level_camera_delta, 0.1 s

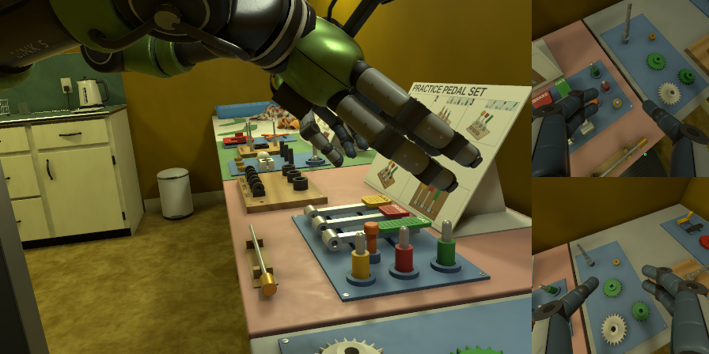R 131 74 320, 75 65 -16, -21 0 -98, 59, tips 0 -39 145, 12 37 146, -12 37 146. L 104 121 577, 49 82 -30, -52 0 -86, 60, tips 0 39 145, 12 -38 146, -12 -38 146. Base. Camera 325, -2 25 97, 100 8 0

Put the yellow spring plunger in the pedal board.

R500501501500500500499t500500499i500501500m500501500 L500500501500500500501t500500500i500500500m500500500 B500500500
